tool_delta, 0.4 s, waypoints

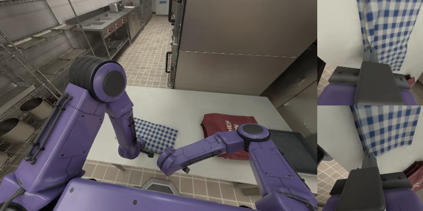R 65 669 178, 12 92 38, 29 -40 87, 3. L -100 670 233, 13 92 38, 53 -39 76, 3. Base. Head 8 50. Camera 691, 0 77 64, 100 0 0

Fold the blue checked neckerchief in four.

R500495496520500499527 L499496497520496499527 B500500500
